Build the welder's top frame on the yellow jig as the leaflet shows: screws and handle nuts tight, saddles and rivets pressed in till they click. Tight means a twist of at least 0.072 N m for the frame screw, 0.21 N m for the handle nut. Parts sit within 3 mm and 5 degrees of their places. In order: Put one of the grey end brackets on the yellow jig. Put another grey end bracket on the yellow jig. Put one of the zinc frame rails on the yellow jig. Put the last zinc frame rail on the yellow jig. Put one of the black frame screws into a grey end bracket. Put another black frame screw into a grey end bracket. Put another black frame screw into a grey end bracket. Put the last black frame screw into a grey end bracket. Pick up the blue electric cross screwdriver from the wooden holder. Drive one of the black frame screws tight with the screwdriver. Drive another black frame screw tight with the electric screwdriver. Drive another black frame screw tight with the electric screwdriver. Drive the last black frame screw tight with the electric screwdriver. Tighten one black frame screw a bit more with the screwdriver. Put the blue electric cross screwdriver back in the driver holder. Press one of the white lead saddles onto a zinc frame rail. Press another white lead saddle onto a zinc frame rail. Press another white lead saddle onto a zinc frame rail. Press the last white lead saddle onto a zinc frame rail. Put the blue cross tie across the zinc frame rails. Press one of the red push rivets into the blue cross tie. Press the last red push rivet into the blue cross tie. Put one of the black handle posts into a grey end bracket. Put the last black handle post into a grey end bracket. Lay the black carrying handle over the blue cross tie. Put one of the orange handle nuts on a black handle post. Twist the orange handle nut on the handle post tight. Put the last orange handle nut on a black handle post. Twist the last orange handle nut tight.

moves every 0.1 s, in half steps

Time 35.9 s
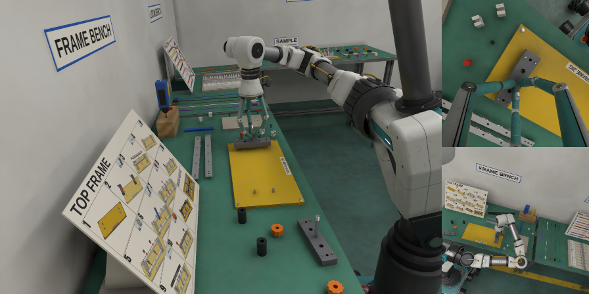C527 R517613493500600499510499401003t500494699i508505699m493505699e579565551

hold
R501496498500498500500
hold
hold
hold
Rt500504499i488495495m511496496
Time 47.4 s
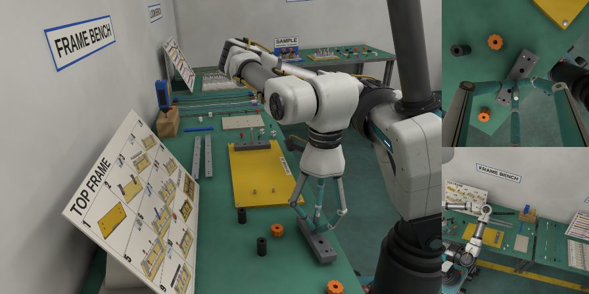C527 R540615378500600500599500515004t500492698i507504699m492504699e508540459

R501484498
R503480500
R500476503500496500500
R497476508502490501500
R492484519502482501500
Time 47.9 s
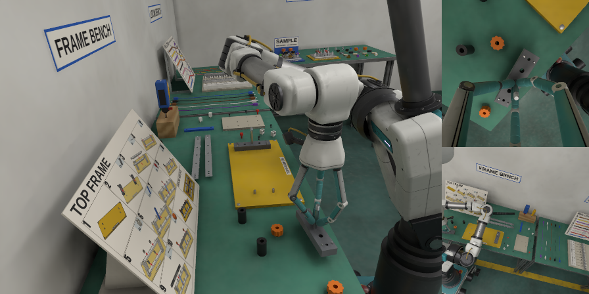C527 R540611379500600500598500519004t500492698i507504699m492504699e508539460

R489492529500476500500
R487496535500470500500
R485496536500468500500
R486496534502468501500
R487496532502468501500
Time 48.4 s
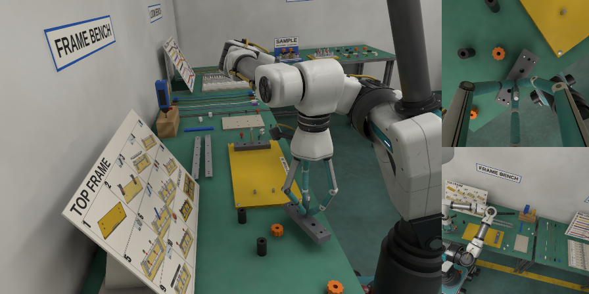C527 R536611387500600500591500541004t500492698i507504699m492504699e508542468

R487498535503468500500t500504499i490497497m511496496
R487498535501468498500
R486498534500468500500
R486496534500468500500i489496496
R486496534500468500500
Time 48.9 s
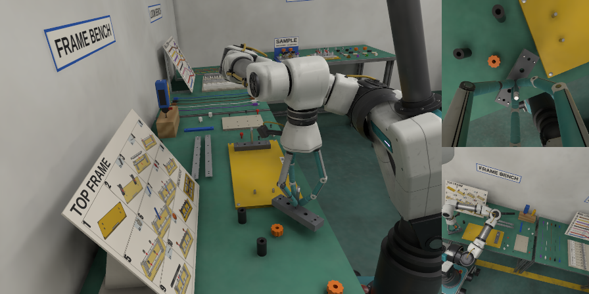C527 R533611395501600500578500562004t500492698i508504699m493504699e508547477

R486498534502468501500e506518546
R487498535502468501500
R487498535502468501500
R486498534500470500500m511497496
R483498534501470498500
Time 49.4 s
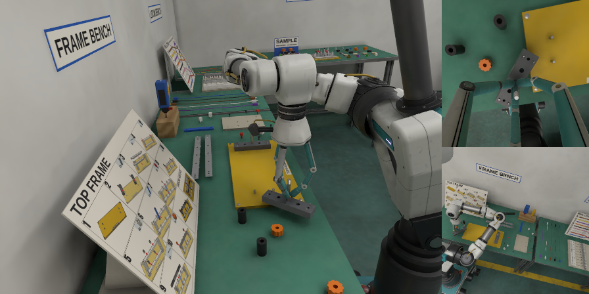C527 R530611402500600500563500578004t500492698i508504699m493504699e509551486

R486496534500468500500
R486496534502468501500
R486496537502468501500
R485496536500468500500
R486496534500468500500m511496496e518506550
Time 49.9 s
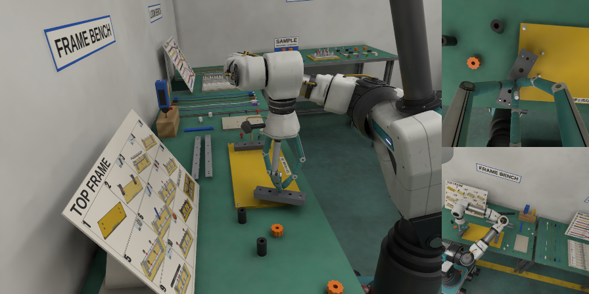C527 R526611410500600500542500591004t500492698i508504699m493504699e511555495

R485496536500468500500e525492552
R485498536503468500500
R482498532500468500500
R481502531500468500500
R478502531500470500500e518520540
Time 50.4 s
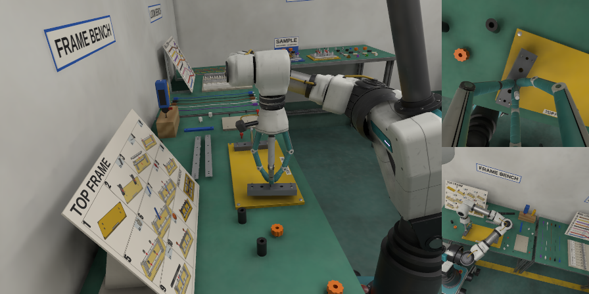C527 R521611419500600500515500599004t500492698i508504699m493504699e516556504

R480502528502472501500e519510536
R484502523502476501500e521500532
R488500516502482501500e519494528
R492500511500488500500e517492524
R495498507500492500500
